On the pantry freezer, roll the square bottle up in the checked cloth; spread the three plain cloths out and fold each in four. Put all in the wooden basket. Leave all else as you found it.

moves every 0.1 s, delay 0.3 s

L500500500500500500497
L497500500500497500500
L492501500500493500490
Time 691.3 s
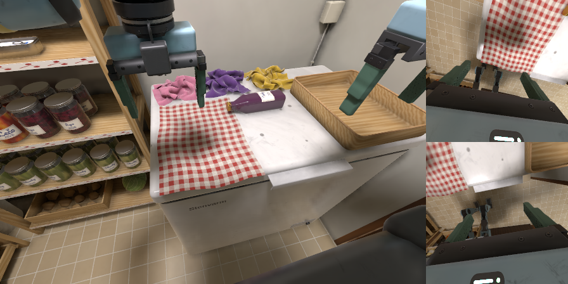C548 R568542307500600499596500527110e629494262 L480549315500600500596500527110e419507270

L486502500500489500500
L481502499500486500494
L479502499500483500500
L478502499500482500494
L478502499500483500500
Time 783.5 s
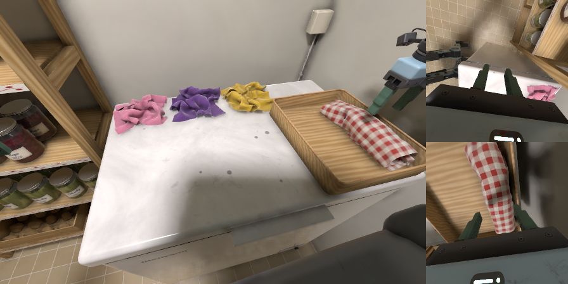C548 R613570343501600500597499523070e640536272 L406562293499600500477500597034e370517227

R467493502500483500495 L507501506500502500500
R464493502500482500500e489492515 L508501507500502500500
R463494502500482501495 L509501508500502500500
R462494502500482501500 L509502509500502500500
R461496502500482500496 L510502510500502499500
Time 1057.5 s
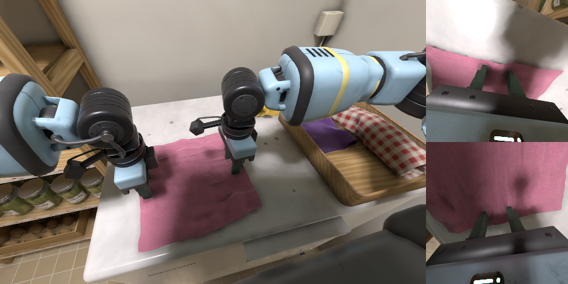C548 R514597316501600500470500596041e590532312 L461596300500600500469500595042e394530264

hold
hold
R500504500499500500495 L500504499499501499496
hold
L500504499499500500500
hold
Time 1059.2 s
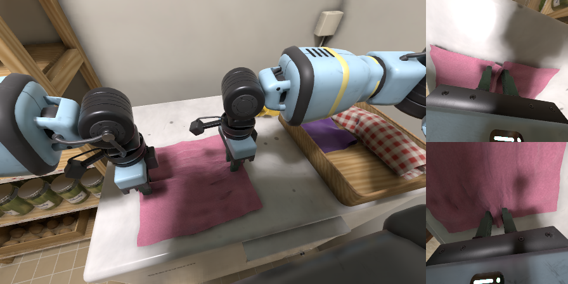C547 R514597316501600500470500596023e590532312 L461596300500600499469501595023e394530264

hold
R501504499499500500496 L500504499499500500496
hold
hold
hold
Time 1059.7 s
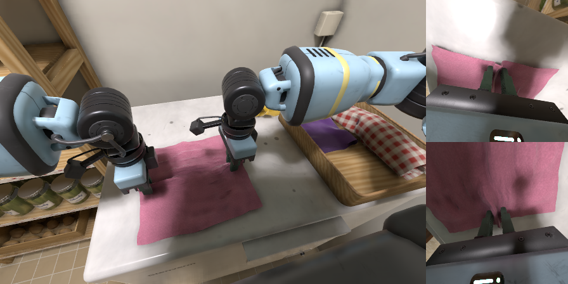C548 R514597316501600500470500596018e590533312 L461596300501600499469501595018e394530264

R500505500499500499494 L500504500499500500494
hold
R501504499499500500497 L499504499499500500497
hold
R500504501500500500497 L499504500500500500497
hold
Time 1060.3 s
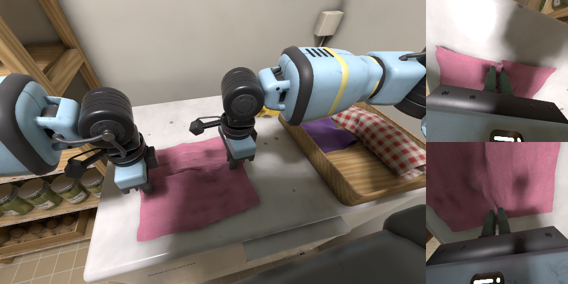C547 R514597316501600500470501596008e590533312 L461596300500600499469501595007e394530264

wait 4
L499505500
hold
L499504500
hold
hold
hold
R500499501 L499500501
R500494501501500501500 L499494501501500500500
R500486502502501502500 L499486502502501500500
R500480502502502501500 L499481503503502501500
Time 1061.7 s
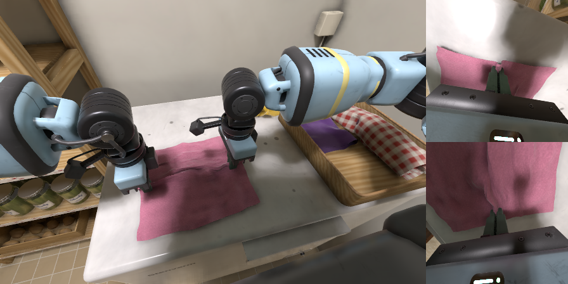C547 R514597315501600500470501596002e590533312 L461596300500600499470501595002e394530264

R500478502502502501500 L499479503503502501500
R500479503503501501500 L498480504502502501500
R499479505503500501500 L498480506502501501500
R498479507503500501500 L498480508503500501500
R498481509503500501500e498488498 L497481510503500501500
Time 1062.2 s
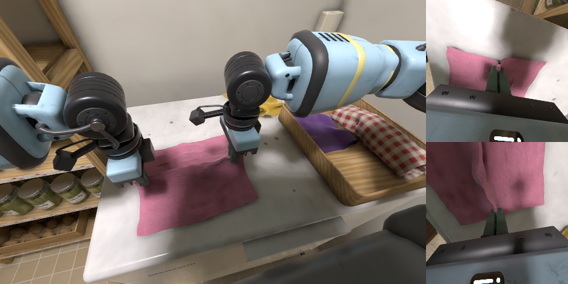C548 R514589316499600503473497596002e592529311 L461589301499600503472497596002e394526263

R497482511503500501500 L497482511503500501500
R496483513502500501500 L497483513503500501500
R496484514503500501500 L497484514503500501500
R497485515503501501500 L496485514503500501500
R496485515503500501500 L496485515503500501500e503490499
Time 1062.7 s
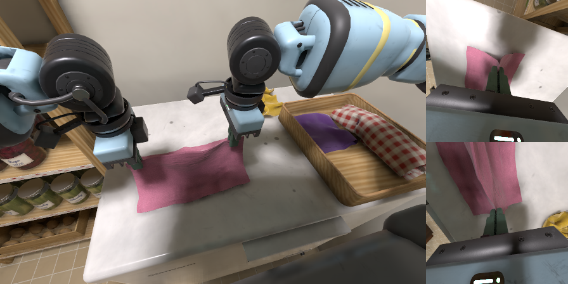C548 R513578320497600509473491596002e592523310 L459578305498600508473492596002e394521262

R496485516504500501500 L496486516504500501500
R496486517504500501500 L495487517504500501500
R495489518503500501500 L495488518503500501500
R495490518503500500500 L495489519503500501500
R496491517503500500500 L495491518503500501500
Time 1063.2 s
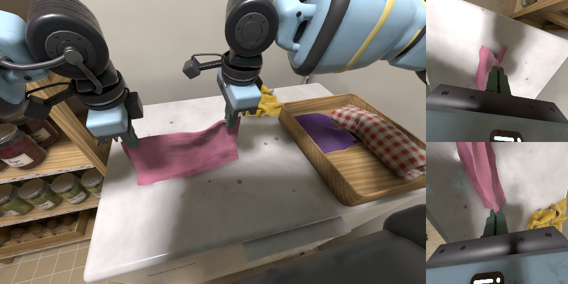C548 R511570328496599513473486595002e590520310 L457570312496599513473486595002e396516262

R496493516503500501500 L496493515503500500500
R497495513503500501500 L497495512503500500500
R497497509e498495499 L497497509
Re499496499
L500500501
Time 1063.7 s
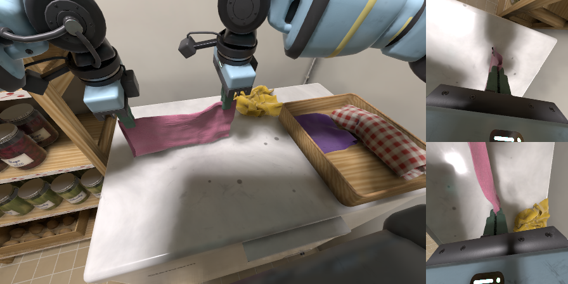C548 R508564337495598519473480594002e586519310 L454564322494598519473481594002e399515263

R500500500
hold
hold
hold
hold
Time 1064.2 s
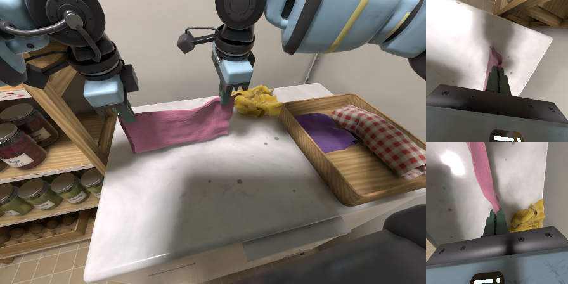C548 R507563340494598521473478594002e586518310 L454563325494598521473479594002e399515263

hold
hold
hold
hold
hold
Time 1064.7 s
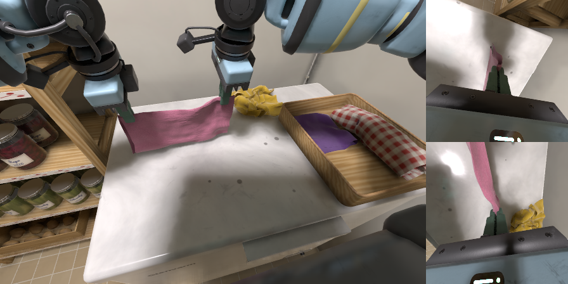C548 R507563340494598521473478594002e585518310 L454563325494598521473479594002e399515263

hold
hold
R500504500502500501500 L500504501502501501500
R500509499504501501500 L501509501504501502500
R501512496505501501500 L502512497505500501500
R502513492504500501500 L502512492505500501500
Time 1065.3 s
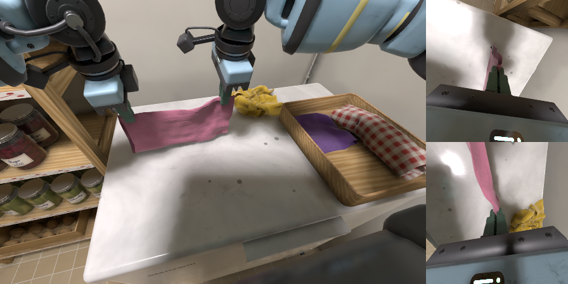C548 R507563340494598521473478594002e585518310 L454563325494598521473479594002e399515263

R503513488503500501500 L502512488504500501500
R504511486503500501500 L504511486503500501500
R504510485503500501500 L504511485502500501500
R504511485502500500500 L504510485502500501500e495499496
R504511485502500500500 L504510485502500500500e496498496
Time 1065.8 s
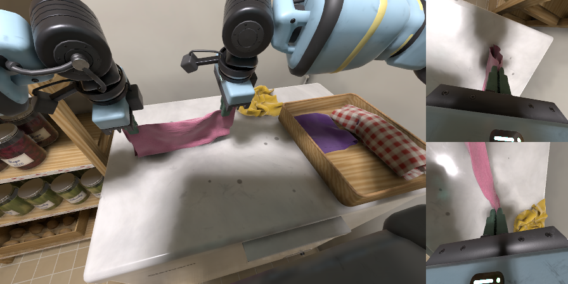C548 R508570336492595529475470592002e589520310 L455570321492595529474470592002e396517262

R504510485502500501500 L504510485502501500500
R504510485502500501500e506501498 L504511484502501501500
R504511485502500500500e504501499 L504511485502500501500
R504511485502500500500e504501499 L504511485
R503511485 L504511485501500500500
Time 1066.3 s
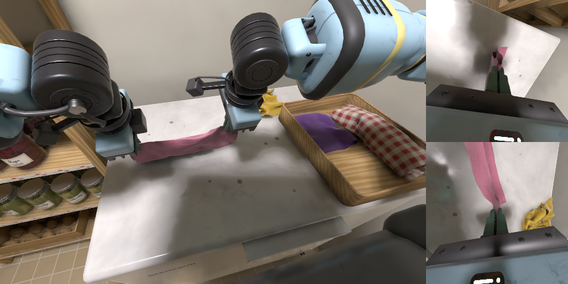C548 R511575328490594533475466591002e593522309 L457575313491594533475465591002e394517260

R504512485501500500500 L503512486
R504512486 L503511486502500500500
R504512485501500500500 L504512485
R504512485 L504512485501500501500
R504512486501500501500 L504512486501500501500
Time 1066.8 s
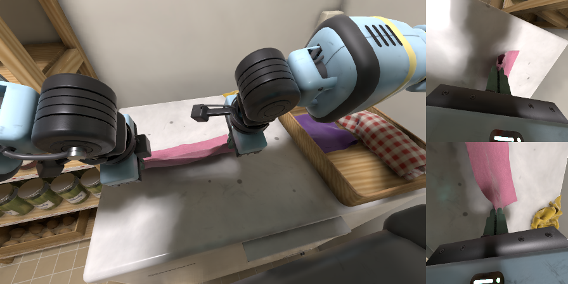C548 R513582320490593536475463589002e595523309 L459581305490593536475463590002e393519260

R503512486501500501500 L504512486
R503512485501500500500 L504512485501500500500
R503512486501500500500 L504512486
R503511487501500500500 L503511487
R504510488 L503510488
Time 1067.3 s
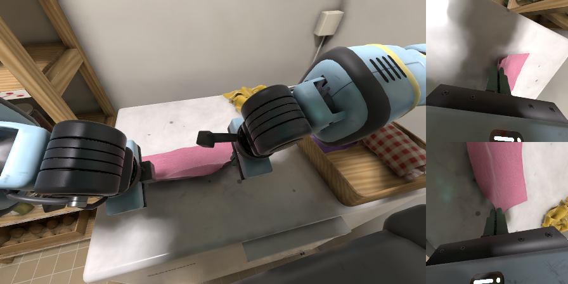C548 R515588312489592538476461589002e596527309 L461588297489592538476461589002e393521261

R503508491 L503508491501500500500e504500503
R502506494 L502505494e503499502
L501502497
L500501499
hold
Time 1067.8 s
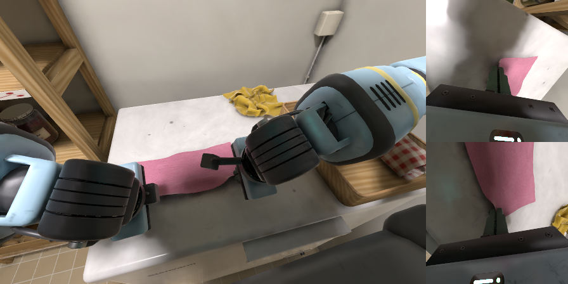C548 R517593306489592539476460588002e595530310 L463593291489591539476459588002e395524263

hold
R500499497498500499515 L500499497497500500515
R501497494496500499500 L501498495495500499500
L501498497496499499500
R500499498498500500506e500495499 L501499498498500500506
R501499495496500499500 L502499495496500499500
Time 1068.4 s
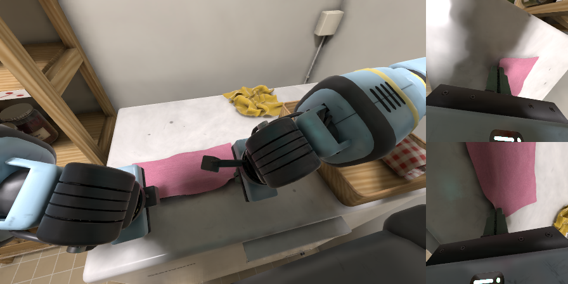C548 R517593305490592538475461589007e595530310 L463594290489592538476461589009e395524263

R503498491494500498500 L502498491494500498500
R503498488492500498500 L503497489493500498500
R503496487492500498503 L504496487492500498503
R503495489492500498500 L503495489492500498500
R502494492492500498500 L502494492492500498500
